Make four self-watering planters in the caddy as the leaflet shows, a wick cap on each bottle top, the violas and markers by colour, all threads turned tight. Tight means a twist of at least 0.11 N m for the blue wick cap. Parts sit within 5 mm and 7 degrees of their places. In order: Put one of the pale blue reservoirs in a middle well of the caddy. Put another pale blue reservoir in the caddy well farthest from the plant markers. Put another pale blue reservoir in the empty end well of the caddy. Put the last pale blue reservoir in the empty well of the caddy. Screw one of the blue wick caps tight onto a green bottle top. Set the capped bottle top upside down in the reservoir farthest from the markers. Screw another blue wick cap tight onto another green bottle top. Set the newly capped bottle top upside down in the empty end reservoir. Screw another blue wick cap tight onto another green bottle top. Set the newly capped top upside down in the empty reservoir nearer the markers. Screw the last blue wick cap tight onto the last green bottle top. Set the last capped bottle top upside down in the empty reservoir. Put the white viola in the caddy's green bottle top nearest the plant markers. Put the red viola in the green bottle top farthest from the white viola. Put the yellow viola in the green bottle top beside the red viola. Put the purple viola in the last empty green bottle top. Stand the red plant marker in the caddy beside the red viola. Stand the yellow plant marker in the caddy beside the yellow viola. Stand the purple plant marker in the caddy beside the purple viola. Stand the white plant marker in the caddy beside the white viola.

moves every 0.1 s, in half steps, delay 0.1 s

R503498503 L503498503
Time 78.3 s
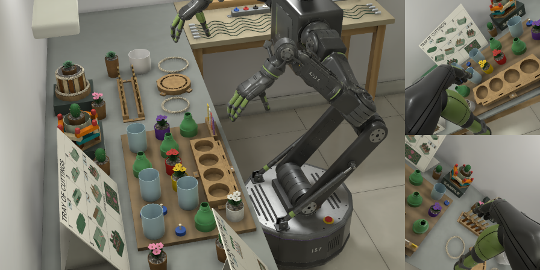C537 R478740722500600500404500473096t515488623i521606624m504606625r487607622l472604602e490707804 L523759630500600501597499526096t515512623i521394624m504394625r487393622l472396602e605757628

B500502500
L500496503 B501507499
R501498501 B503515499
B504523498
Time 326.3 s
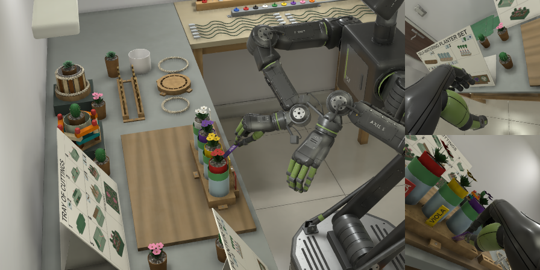C537 R515800645441580509419442491000t515540625i516553626m506545564r490542558l478541552e537737703 L555763555500600500575500566066t515494625i521413626m504412626r488412622l473411609e639738539

R501498502
hold
hold
hold
hold
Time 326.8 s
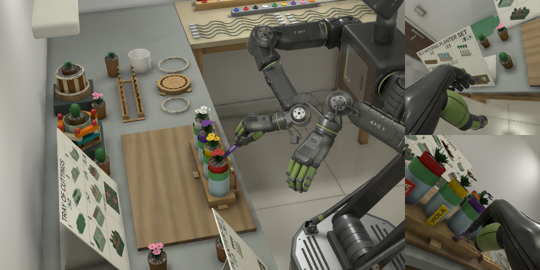C537 R515800645441580509419442491000t515540625i516553626m506545564r490542558l478541552e537737703 L555763555500600500575500566066t515494625i521413626m504412626r488412622l473411609e639738539

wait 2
R498496501501502496500
R492494498503504488500
R490492498502504484500
R490492498502504484500
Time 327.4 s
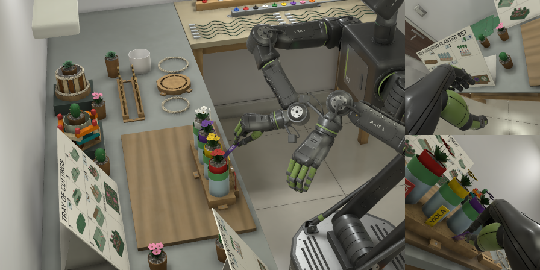C537 R514799644446584511416447491000t515540625i516553626m506545564r490542558l478541552e537737704 L555763555500600500575500566066t515494625i521413626m504412626r488412622l473411609e639738539

R490492498502504484500t502509497i501493498r500501499
R488492499502502484500
R488492499502500484500
R490492500502500484500
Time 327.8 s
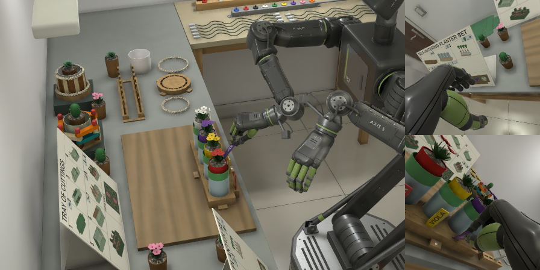C537 R512798644457589514410458493000t515540625i516554626m506545564r490542557l478541552e537735706 L555763555500600500575500566066t515494625i521413626m504412626r488412622l473411609e639738539

R489494502500500484500
R489494503497498485500
R488494505496498485500
R488496507496498485500
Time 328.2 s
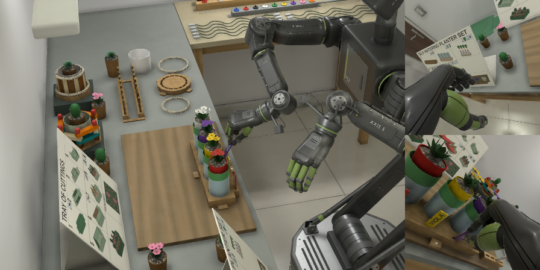C537 R510798643468594513405469492000t515540625i516554626m506545564r490543557l478541552e536733710 L555763555500600500575500566066t515494625i521413626m504412626r488412622l473411609e639738539

R488496507493498488500
R491500510490498498500
R493502511489496503500
R493504511488496507500
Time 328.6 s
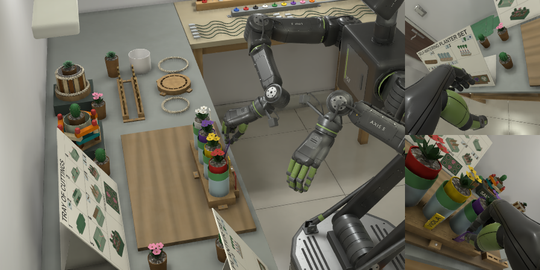C537 R508797644473596507404474492000t515540624i516554626m506545564r490543557l478541552e535733716 L555763555500600500575500566066t515494625i521413626m504412626r488412622l473411609e639738539

R504498501502502499500
hold
hold
hold
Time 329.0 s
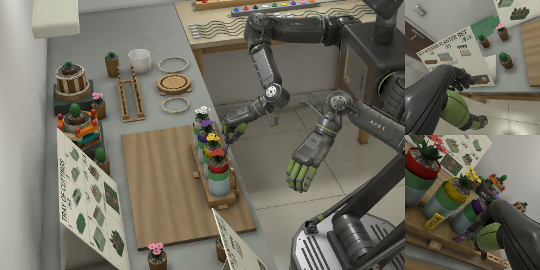C537 R508797644474596507404474492000t515541624i516554626m506545564r490543557l478541552e535733716 L555763555500600500575500566066t515494625i521413626m504412626r488412622l473411609e639738539

hold
hold
R501494502500500502500t501507498i501491497
R504490501499500504500
